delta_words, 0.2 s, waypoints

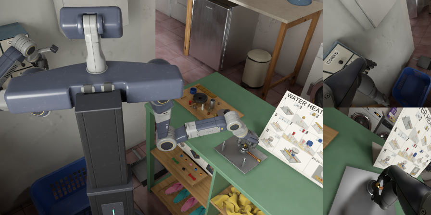R 426 1071 1006, -1 100 0, 97 1 26, 4, tips 18 33 107, 18 59 108, 7 45 62, -10 43 55, -22 42 50. L -520 764 1153, 0 100 0, 18 0 -98, 96, tips 15 12 123, 21 -106 124, 4 -106 125, -13 -107 122, -28 -102 104. Base. Camera 1102, 1 64 77, 100 -2 0

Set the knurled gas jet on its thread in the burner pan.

R left 2 near 1 cw 24 close 4t500505498i501493496m500500500r500500500l500500500 L right 0 tipaway 0t500500500l500497498 B500500500
